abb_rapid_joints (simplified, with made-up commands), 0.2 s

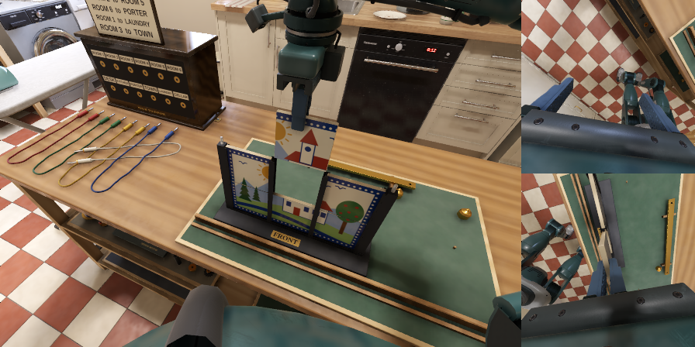R joints 112 37 -93 101 -71 97 8, 438 -144 1113, 0 0 -100, 83 -56 0, 7. L joints 10 119 5 120 123 -89 28, 316 372 1135, 0 0 -100, 0 -100 0, 110. Torso joints 408. Base. Head -11 45. Camera 109 -16 1338, 69 -13 -71, -19 -98 0
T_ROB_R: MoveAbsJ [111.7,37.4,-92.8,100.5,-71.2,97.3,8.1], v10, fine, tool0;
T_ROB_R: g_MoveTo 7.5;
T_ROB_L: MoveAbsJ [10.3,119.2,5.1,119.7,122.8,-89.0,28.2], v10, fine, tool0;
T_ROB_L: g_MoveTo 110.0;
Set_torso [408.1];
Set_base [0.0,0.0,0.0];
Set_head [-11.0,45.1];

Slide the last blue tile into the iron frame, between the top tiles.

T_ROB_R: MoveAbsJ [111.2,37.6,-93.0,101.0,-71.7,96.9,8.2], v30, fine, tool0;
T_ROB_R: g_MoveTo 0.5;
Set_head [-10.9,45.0];
